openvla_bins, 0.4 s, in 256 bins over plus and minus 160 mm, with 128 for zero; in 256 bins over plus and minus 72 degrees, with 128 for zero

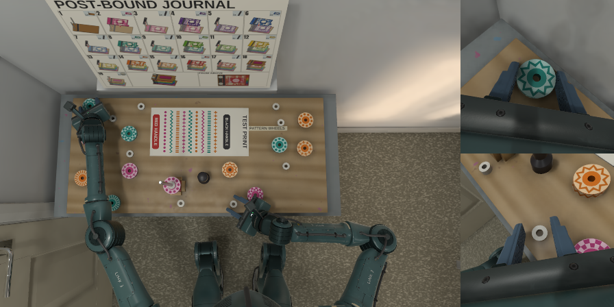R 12 167 1126, -63 -26 73, 50 -86 12, 37. L -486 -165 1183, -37 -53 77, 86 -50 7, 52. Base. Camera 1185, 1 -13 -99

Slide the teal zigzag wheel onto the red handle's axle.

128 128 128 128 128 128 86 131 126 92 128 129 129 98 128 128 128
